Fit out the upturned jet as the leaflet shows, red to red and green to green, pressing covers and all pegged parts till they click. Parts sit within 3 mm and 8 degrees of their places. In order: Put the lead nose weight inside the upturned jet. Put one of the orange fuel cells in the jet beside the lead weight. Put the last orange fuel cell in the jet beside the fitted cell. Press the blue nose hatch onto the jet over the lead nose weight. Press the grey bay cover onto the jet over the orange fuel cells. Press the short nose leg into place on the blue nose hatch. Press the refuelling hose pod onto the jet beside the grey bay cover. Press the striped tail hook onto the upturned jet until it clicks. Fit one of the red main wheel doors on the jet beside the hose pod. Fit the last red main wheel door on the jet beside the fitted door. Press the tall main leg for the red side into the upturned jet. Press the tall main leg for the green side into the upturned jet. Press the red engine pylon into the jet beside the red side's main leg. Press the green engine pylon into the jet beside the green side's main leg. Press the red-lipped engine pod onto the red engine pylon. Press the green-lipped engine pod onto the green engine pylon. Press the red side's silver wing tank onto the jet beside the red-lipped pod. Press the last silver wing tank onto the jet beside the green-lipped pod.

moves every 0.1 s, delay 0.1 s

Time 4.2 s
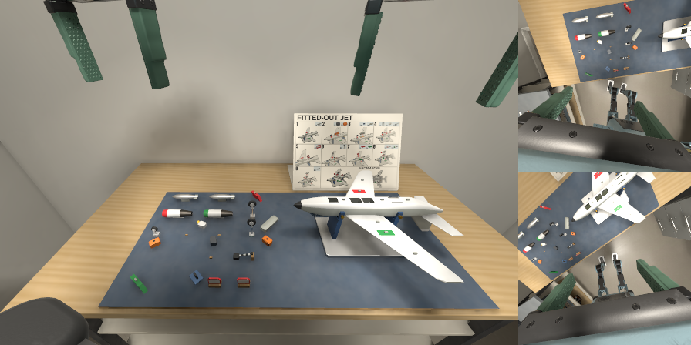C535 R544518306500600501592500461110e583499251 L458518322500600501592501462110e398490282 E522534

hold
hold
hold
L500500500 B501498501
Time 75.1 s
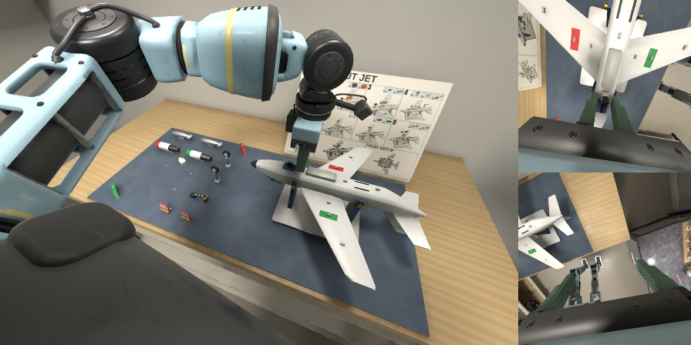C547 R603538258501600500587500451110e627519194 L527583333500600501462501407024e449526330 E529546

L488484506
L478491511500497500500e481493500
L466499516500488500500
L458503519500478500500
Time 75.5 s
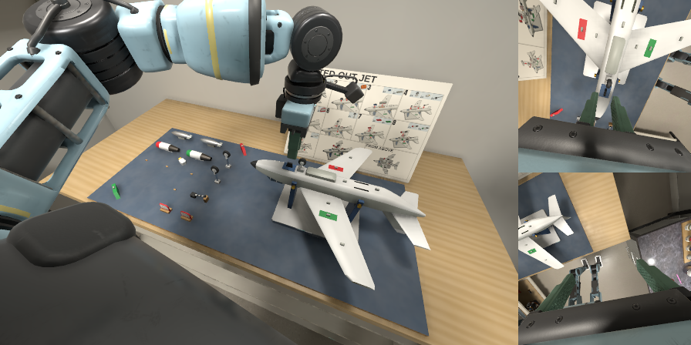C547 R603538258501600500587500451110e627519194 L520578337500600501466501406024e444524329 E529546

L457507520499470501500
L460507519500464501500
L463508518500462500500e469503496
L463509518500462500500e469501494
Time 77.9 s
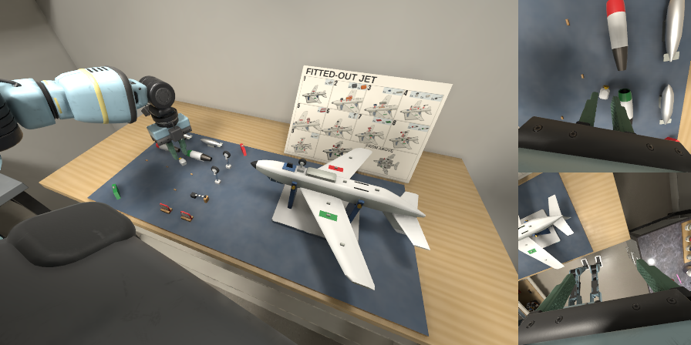C547 R603539258501600500587500451110e627519194 L435617378499600500571501570024e391543318 E529546

hold
hold
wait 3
L500505500
L501511500500501500500
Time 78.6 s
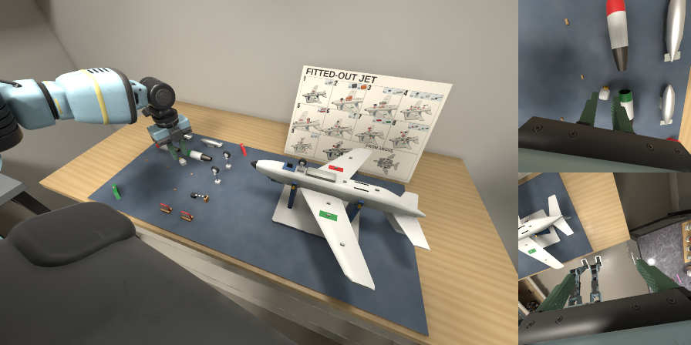C547 R603538258501600500587500451110e627519194 L435617378499600500571500570024e391543318 E529546

L501513499
L500512500e502499501
L500510500
L500507501
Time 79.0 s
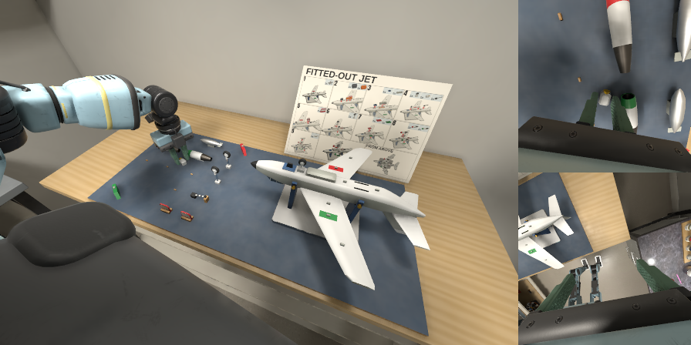C547 R603539258501600500587500451110e627519194 L435623378499600500572500569024e392544318 E529546

L500504500
hold
hold
hold
L500500500500500500476
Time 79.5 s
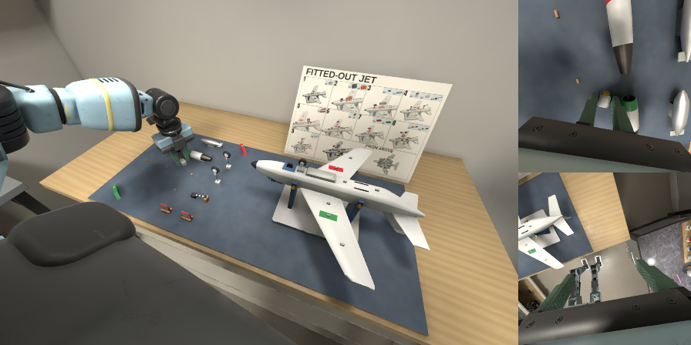C547 R603539258501600500587500451110e627519194 L436624378499600500572500569024e393544319 E529546

hold
hold
hold
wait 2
L500493500
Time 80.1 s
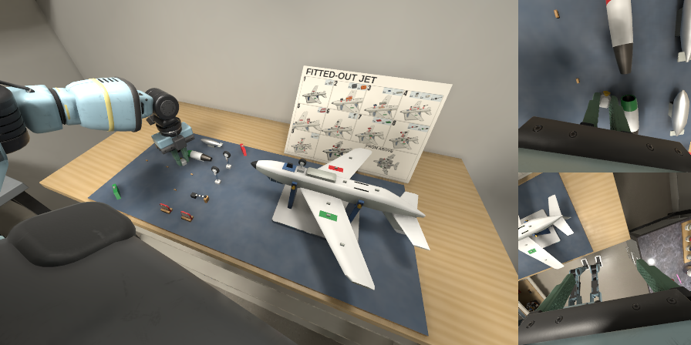C547 R603539258501600500587500451110e627519194 L436624378499600500572500569017e393544319 E529546

L501485499
L508475496500501500500
L518468492500503500500
L530464487500511500500
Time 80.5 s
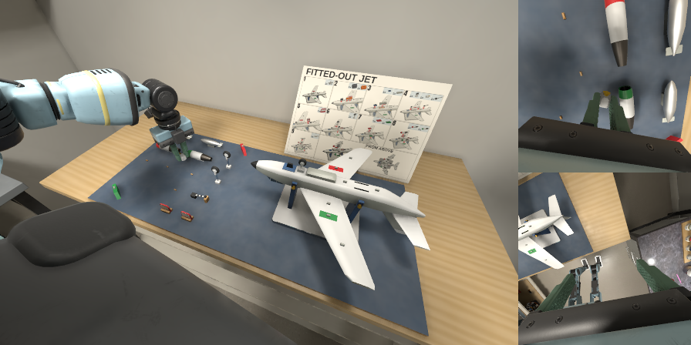C547 R603539258501600500587500451110e628519194 L438616377500600500573500569017e392543318 E529546

L539463482499520500500
L543467480499529500500e514485507
L543472480500534500500e516485508
L543474480500537500500e519486509
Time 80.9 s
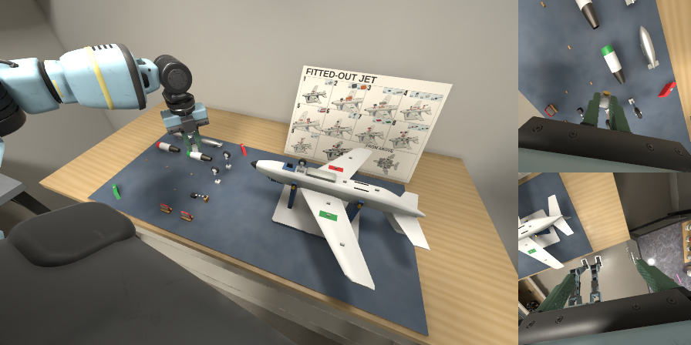C547 R603539258501600500587500451110e627519194 L455601369499600500592500539017e395537320 E529546

L544476480499537499500e522487510
L544477480499537499500e524487510
L544478480500537500500e527487510
L545480479500537500500e530488510
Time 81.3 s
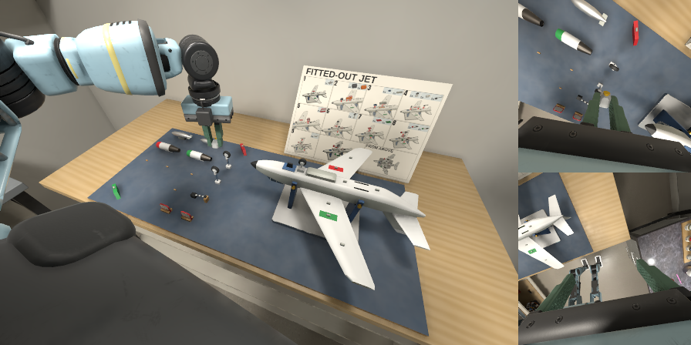C547 R603538258501600500587500451110e627519194 L474590360500600500599500483017e404531324 E529546

L545482479500537500500e532488509
L546482480500537500500
L546483480500537500500
L546485479499537500500
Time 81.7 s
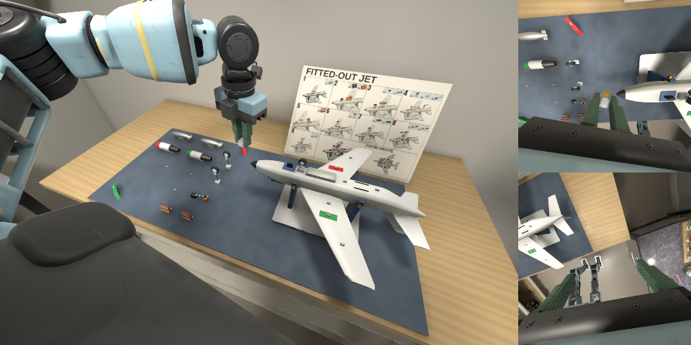C547 R603538258501600500587500451110e627519194 L495581350499600500574501432017e419526327 E529546

L546486479500537499500e540492504
L547487478500537499500e542490501
L548488478500537500500
L547491478500537500500
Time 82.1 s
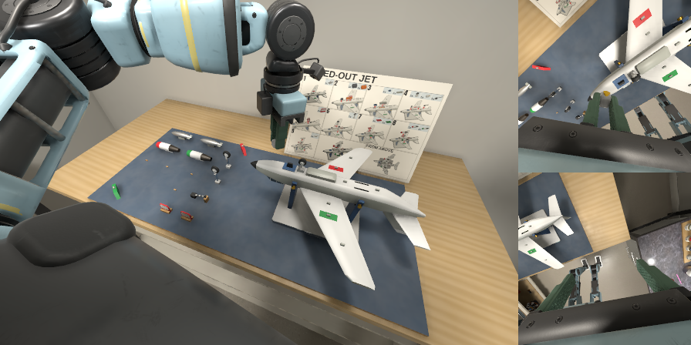C547 R603538258501600500587500451110e627519194 L515575340499600500525500403017e436522329 E529546

L548494478500536499500
L549498478500532499500e547501493
L549502478500527500500e548500489
L544510480501517500500e542505489
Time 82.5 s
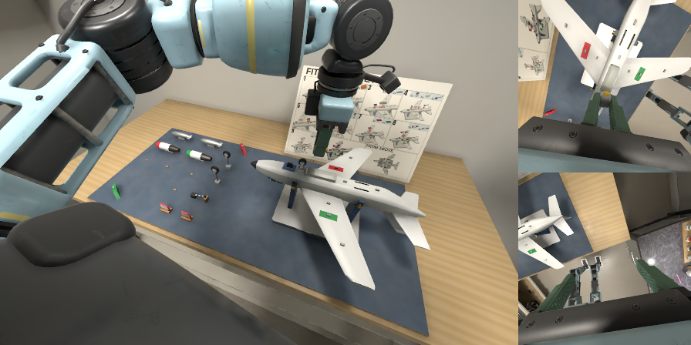C547 R603538258501600500587500451110e627519194 L537573330499600500473500404017e457522327 E529546

L535517484501507499500e533508491
L522522490500503499500
L512523496
L505520499
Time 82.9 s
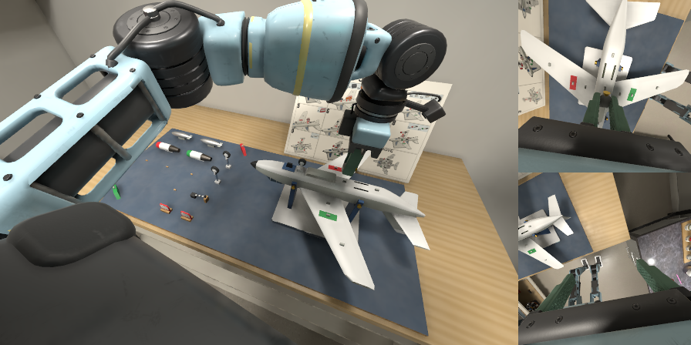C547 R603539258501600500587500451110e627519194 L550581324499600500462500408017e472525323 E529546

L501513499
L500506499
hold
hold
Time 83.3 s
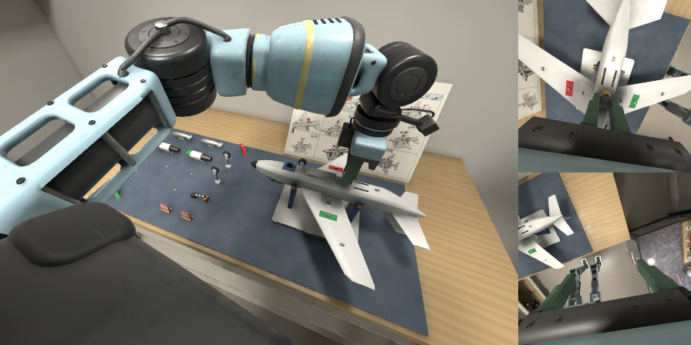C547 R603539258501600500587500451110e627519194 L551586323500600500462500408017e473529323 E529546

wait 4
L500501501
L500502501
L500503500
L500504500
L500504500
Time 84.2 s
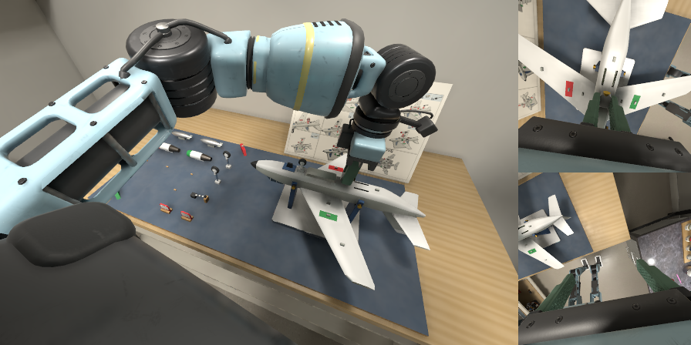C547 R603539258501600500587500451110e627519194 L551587323500600500462500408017e474529323 E529546

L500504500
L500503500
L500503500
hold
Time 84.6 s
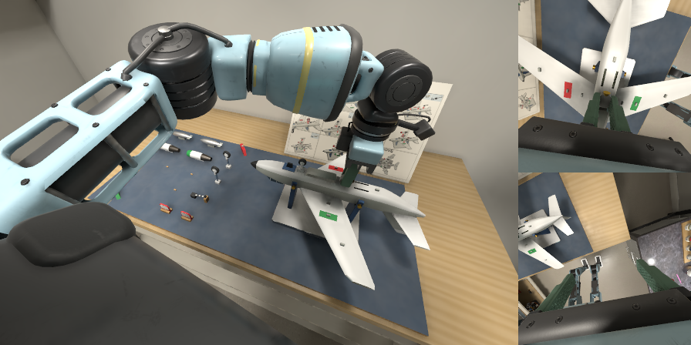C547 R603539258501600500587500451110e627519194 L551589323500600500462500408017e474530324 E529546

hold
L500505500
L500507500
L500510500
L500512500
hold
L500510500
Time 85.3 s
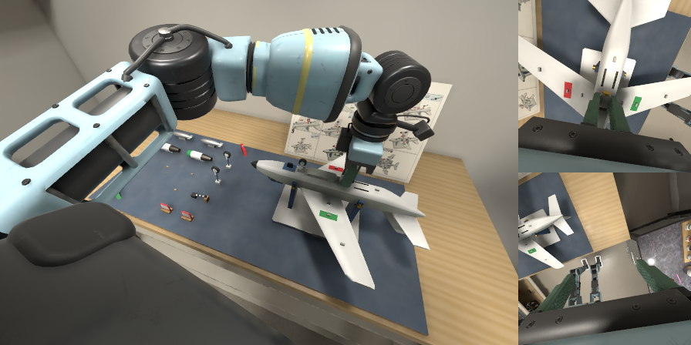C547 R603539258501600500587500451110e628519194 L551589324500600501462501408017e474531324 E529546

L500507500
L500502500
L500500500
L500498500
L500497500
hold
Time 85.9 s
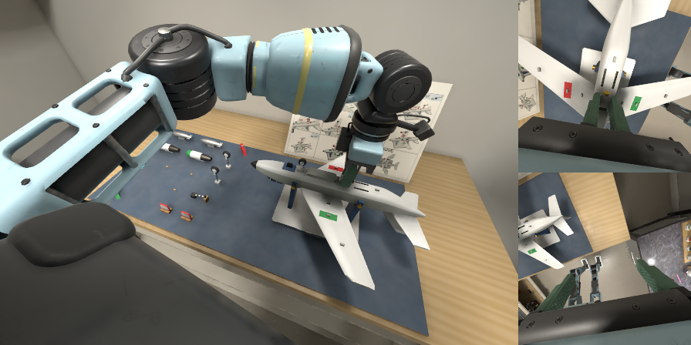C547 R603538258501600500587500451110e627519194 L551589323500600500462500408017e473530324 E529546

hold
L500497500500500500511
hold
hold
hold
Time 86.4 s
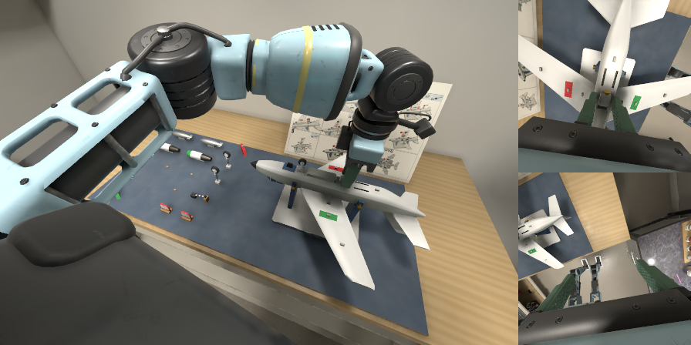C547 R603539258501600500587500451110e627519194 L551588323500600501462500408028e473530324 E529546

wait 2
L500493500e501493498
L499485500
L495477500
L488473502
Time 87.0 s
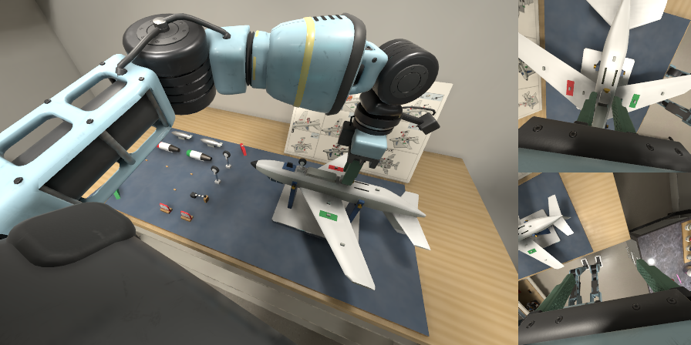C547 R603538258501600500587500451110e627519194 L551584323500600500462500408028e473527323 E529546

L476476504
L464484506e465489509
L452493508e452492511
L444501510e445498511
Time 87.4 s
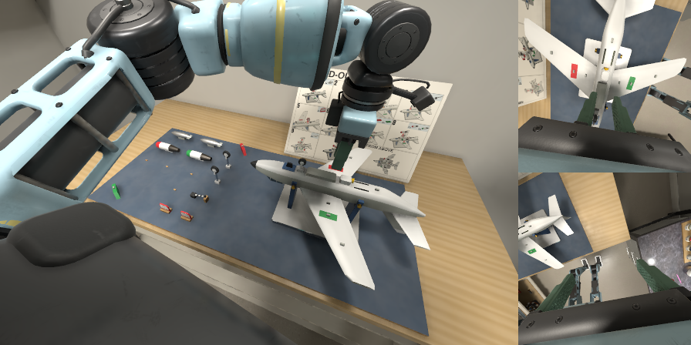C547 R603538258500600500587500451110e627519194 L540575325500600501462501408028e463522326 E529546

L440509510
L440514510
L441518510
L443521510e445513497
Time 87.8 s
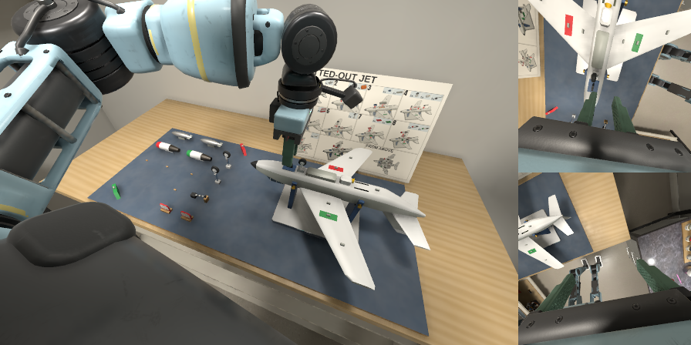C547 R603538258501600500587500451110e627519194 L515577330500600501462501408028e437524330 E529546

L443524510e446512492
L444525510
L445526509
L446527509
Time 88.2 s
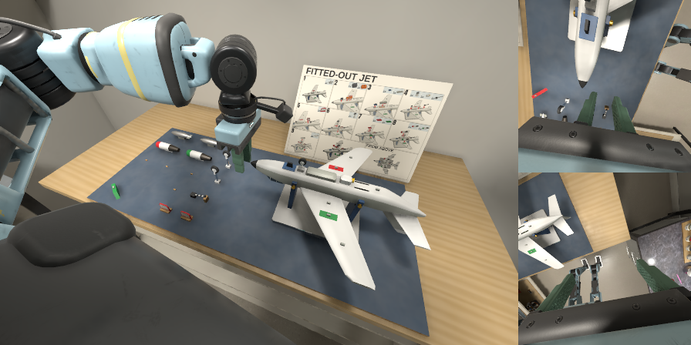C547 R603538258500600500587500451110e627519194 L490587334500600501462501408028e413531327 E529546

L448530509
L451531508
L457530507e468513479
L465528506
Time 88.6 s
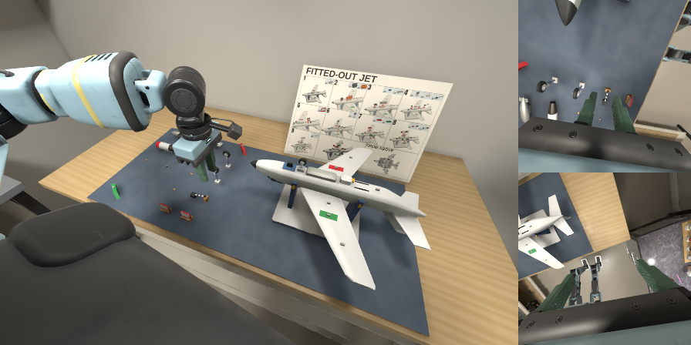C547 R603538258501600500587500451110e627519194 L466600339500600500462500408028e392540318 E529546

L474525505
L481522503
L489516502
L495511501
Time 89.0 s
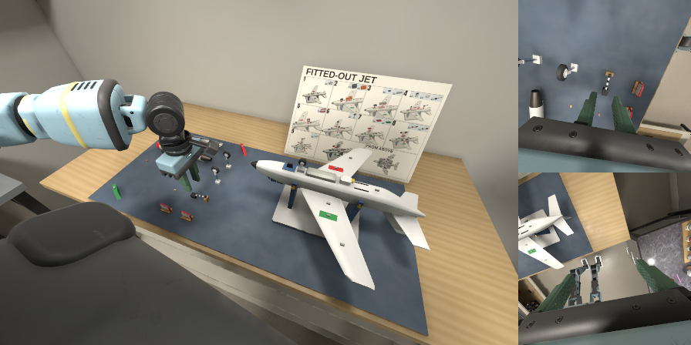C547 R603539258501600500587500451110e627519194 L454612341500600500462500408028e384545312 E529546

L499505501
L500502500
hold
hold
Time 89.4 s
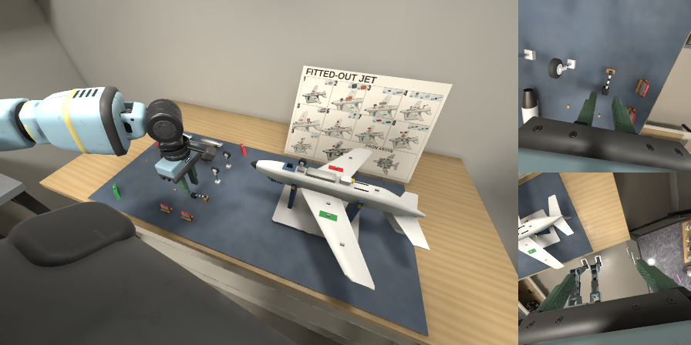C547 R603539258501600500587500451110e627519194 L453615341500600500462500408028e383546311 E529546

hold
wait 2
L500504499
L501509499500499500500
L501513500
